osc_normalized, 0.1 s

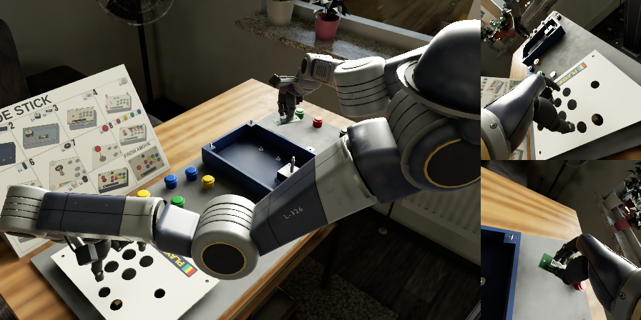R 568 -235 66, 0 0 -100, 87 -49 0, 8, tips 15 33 124, 25 56 126, 6 57 125, -10 41 58, -21 40 52. L 462 422 74, 0 0 -100, -1 100 0, 55, tips 15 1 125, 15 -95 126, 6 -43 74, -10 -40 66, -22 -39 60. Base. Camera -35 630 715, 53 -58 -62, -73 -68 2

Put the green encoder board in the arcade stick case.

[-0.008, 0.018, 0.017, -0.010, 0.006, 0.068, 1.00, 0.000, 0.000, 0.000, 0.000, 0.000, 0.000, 0.000, 0.000, 0.000, 0.000, 0.000, 0.000, 0.000, 0.000, 0.000, 0.000, 0.000, 0.000, 0.000, 0.000, 0.000, -0.15, 0.000, 0.000, 0.000, 0.000, 0.000, 0.000, 0.000, 0.000, 0.000, 0.000, 0.000, 0.000, 0.000, 0.000, 0.000, 0.000, 0.000, 0.000]
